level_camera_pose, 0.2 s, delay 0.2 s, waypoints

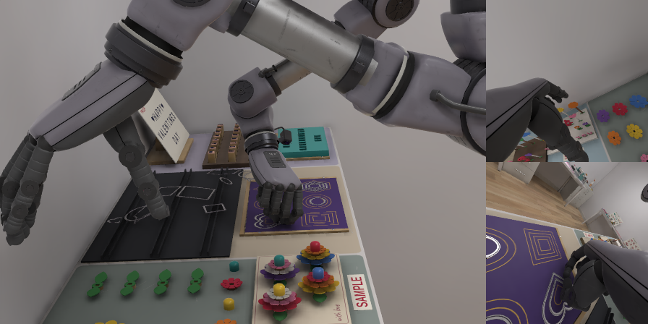R 32 498 1199, -18 98 -13, 55 -1 -84, 0, tips 15 39 109, 21 53 110, 5 45 64, -12 42 57, -28 40 53. L -148 217 575, 0 100 0, 99 0 12, 96, tips 15 12 123, 26 -105 124, 5 -106 125, -16 -106 122, -40 -102 103. Base. Camera 500, -2 30 95, 100 7 0
R508624550482598487555499416000t500500500i500500500m500500500r500500500l500500500 L463554394500600500599500512096t500500500i500500500m500500500r500500500l500500500 B500500500

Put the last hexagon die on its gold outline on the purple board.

R508624550482598487554498416005t500493500i501508500m500499507r500498508l500498505
